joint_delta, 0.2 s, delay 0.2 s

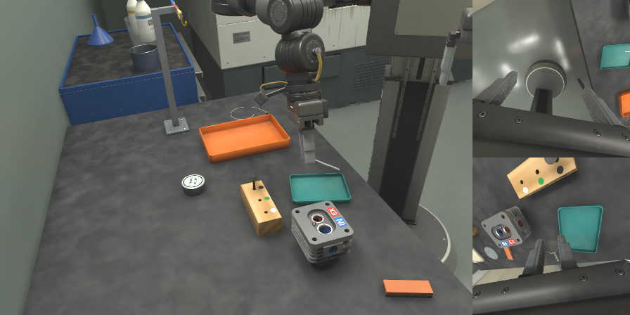R joints 98 40 -97 99 -71 -3 34, 600 -251 125, 27 16 -95, -86 -39 -32, 23. L joints 143 -5 -139 97 -30 47 -166, 504 40 274, 0 0 -100, 0 -100 0, 110. Torso joints 738. Camera 1239 -145 566, -76 -32 -56, -34 94 -7

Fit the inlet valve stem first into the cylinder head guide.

R559405448467520345298494
